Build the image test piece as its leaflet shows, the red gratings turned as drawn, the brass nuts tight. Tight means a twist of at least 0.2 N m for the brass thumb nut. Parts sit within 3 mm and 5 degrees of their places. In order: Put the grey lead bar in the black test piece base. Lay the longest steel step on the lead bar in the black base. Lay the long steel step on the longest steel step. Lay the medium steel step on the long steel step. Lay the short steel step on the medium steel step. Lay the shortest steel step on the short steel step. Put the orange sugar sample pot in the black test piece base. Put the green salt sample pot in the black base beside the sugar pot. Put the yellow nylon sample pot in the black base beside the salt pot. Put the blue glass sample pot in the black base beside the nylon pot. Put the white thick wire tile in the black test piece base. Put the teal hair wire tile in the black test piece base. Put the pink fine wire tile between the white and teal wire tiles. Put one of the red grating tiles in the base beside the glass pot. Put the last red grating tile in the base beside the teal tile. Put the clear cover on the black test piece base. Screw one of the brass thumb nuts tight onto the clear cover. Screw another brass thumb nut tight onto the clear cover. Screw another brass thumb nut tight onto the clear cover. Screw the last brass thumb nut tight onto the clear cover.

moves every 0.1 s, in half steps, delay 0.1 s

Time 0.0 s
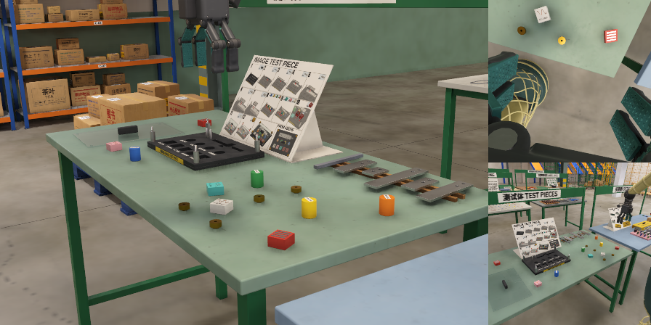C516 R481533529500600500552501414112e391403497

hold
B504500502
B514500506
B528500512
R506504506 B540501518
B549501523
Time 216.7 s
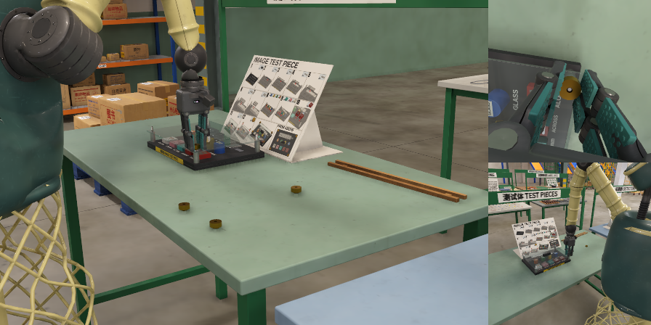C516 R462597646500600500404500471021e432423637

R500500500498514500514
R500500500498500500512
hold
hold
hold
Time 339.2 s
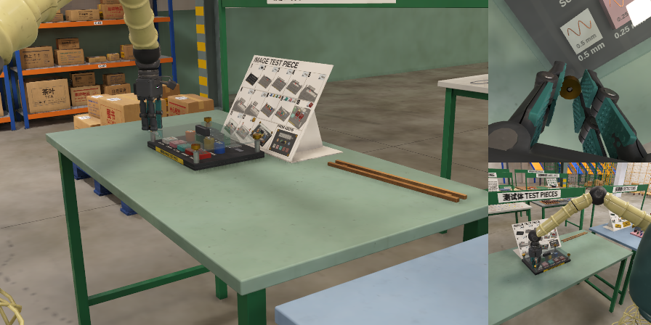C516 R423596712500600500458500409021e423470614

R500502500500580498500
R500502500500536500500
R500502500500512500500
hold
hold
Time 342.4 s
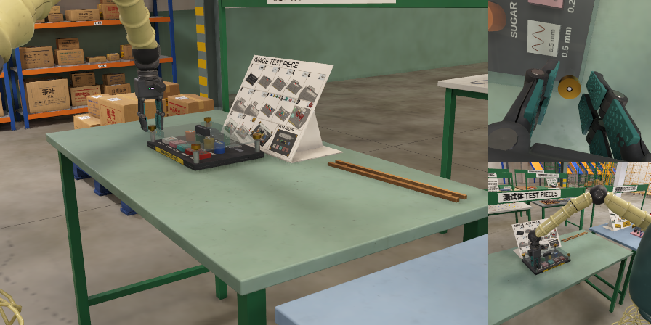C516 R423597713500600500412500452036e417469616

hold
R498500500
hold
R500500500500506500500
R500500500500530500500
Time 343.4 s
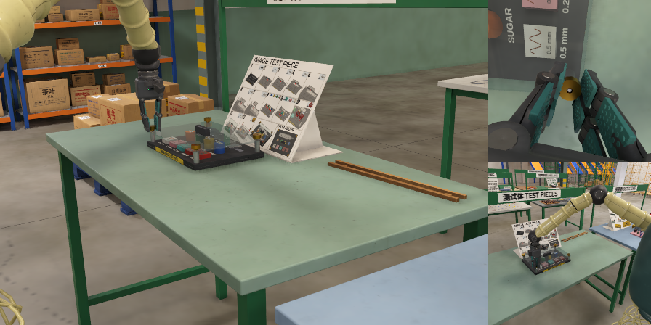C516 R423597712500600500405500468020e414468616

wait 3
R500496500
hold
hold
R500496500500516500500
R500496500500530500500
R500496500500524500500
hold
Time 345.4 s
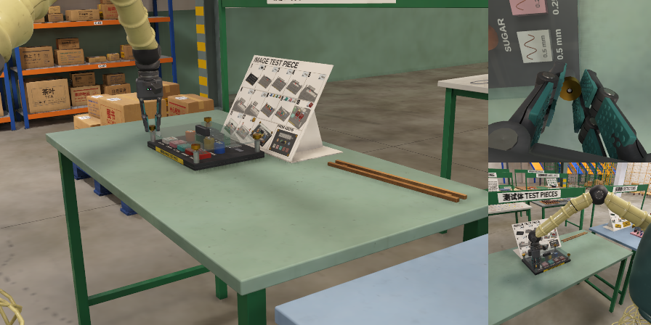C516 R423597712500600500402500481020e412468617

Re494496500
hold
hold
hold
R500492500500504500515
hold
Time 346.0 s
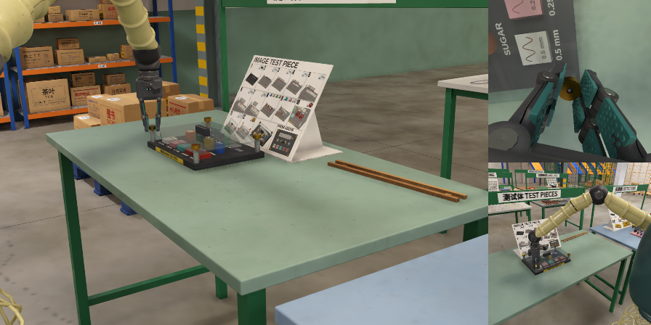C516 R423597712500600500401499487021e412468617

hold
hold
R498498498
R498484498e508490493
R500460500e521480482
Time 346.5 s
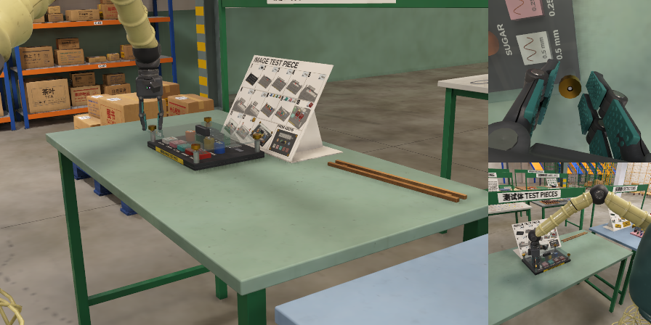C516 R423596712500600500401500489036e411467617

R502434500e518468477
R500420500500500500534e506458473
R498416498e498456474
R498428500e496464478
R502452500e497478486
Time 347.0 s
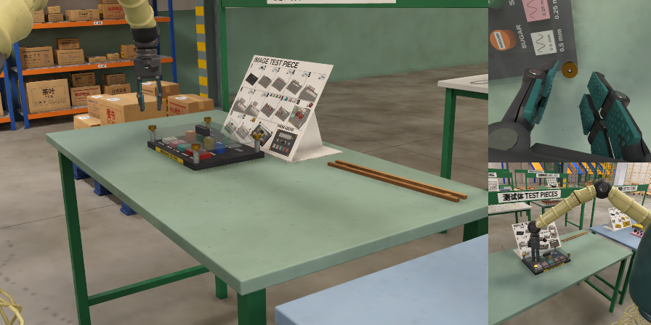C516 R422578712500600500401500489048e414457611

R502476500e500490494
R500490500e500496498
hold
hold
hold
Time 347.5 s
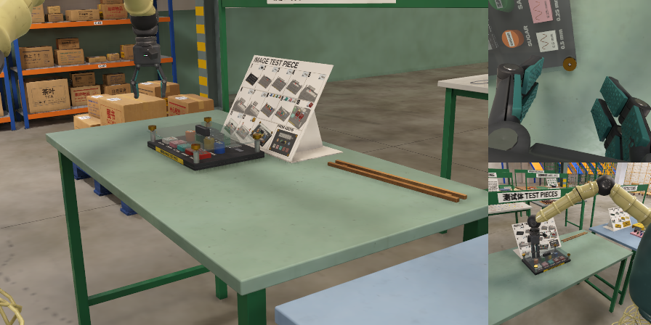C516 R423571712500600500401500489070e413454609

hold
hold
R498504500
hold
R500502500
hold
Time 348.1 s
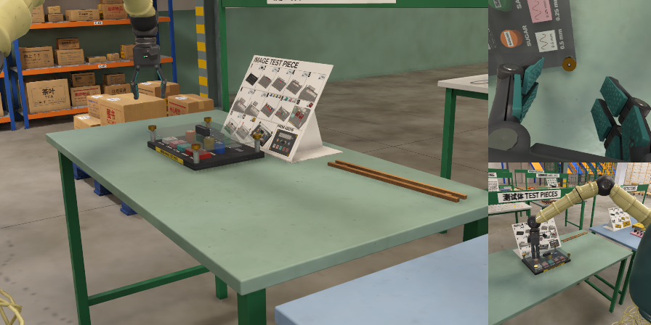C516 R422572712500600500401500489070e413454609

hold
hold
hold
hold
hold
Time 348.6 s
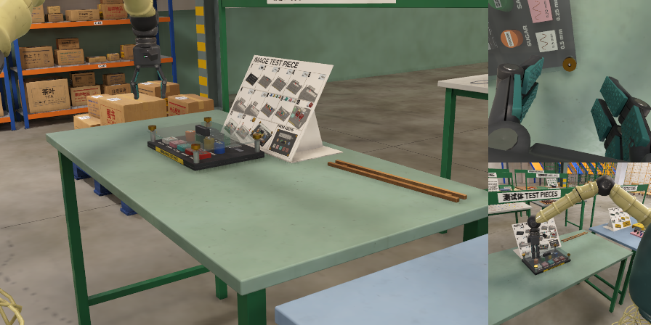C516 R423572712500600500401500489070e413454609

hold
hold
hold
hold
hold
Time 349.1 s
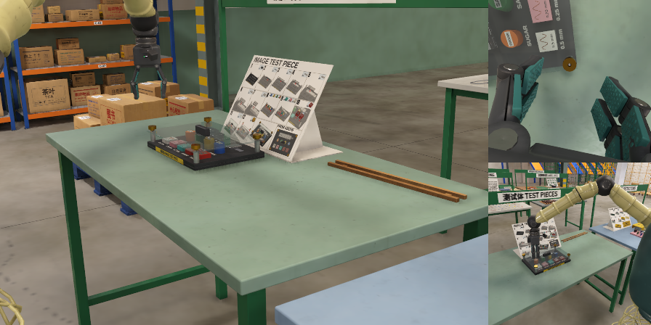C516 R423572712500600500401500489070e413454609

done
